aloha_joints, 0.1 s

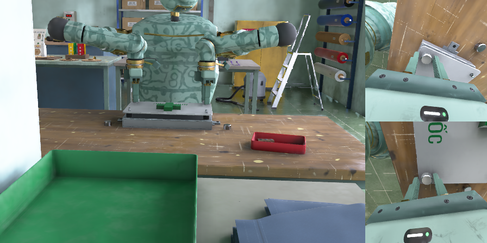R joints 119 40 -103 140 -114 95 -32, 349 -137 76, -1 0 -100, 98 20 -1, 36. L joints 119 41 -103 141 122 -95 49, 349 140 74, 1 0 -100, 98 21 1, 36. Torso joints 202. Base. Camera 1954 113 377, -97 -4 -24, -4 100 2
[2.071, 0.711, -1.802, 2.457, 2.129, -1.664, 0.862, 0.33, 2.075, 0.701, -1.802, 2.440, -1.988, 1.654, -0.566, 0.33, 0.202, 0.000, 0.000, 0.000]

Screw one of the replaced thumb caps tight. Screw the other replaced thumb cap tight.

[2.111, 0.702, -1.841, 2.456, 2.125, -1.624, 1.148, 0.33, 2.103, 0.691, -1.833, 2.437, -1.969, 1.625, -0.860, 0.33, 0.203, 0.000, 0.000, 0.000]
